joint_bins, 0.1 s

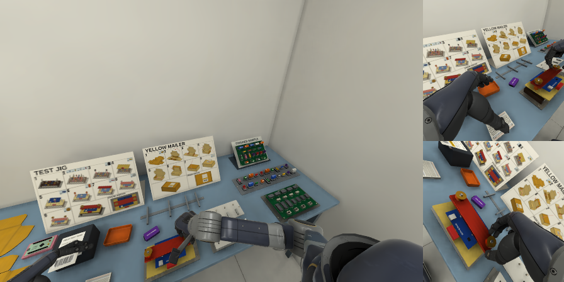R joints 45 44 -98 114 19 -74 42, 409 -31 105, 1 0 -100, 89 45 0, 34, tips 11 18 125, 23 67 125, 6 67 126, -10 41 65, -22 39 60. L joints 100 38 -77 95 89 -77 -27, 412 304 146, 0 -56 -83, -94 28 -19, 96, tips 15 12 123, 21 -106 124, 4 -106 125, -13 -107 122, -28 -104 102. Torso joints 651. Base. Camera 117 -27 715, 80 -30 -53, -35 -94 0

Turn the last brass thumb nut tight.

126 129 130 129 129 126 128 124 132 132 129 128 129 128 128 129 128 128 128 128 128 128 128 128 128 128 127 128 128 127 255 128 128 128 128 128 128 128 128 128 128 128 128 128 128 128 128 128 128 128
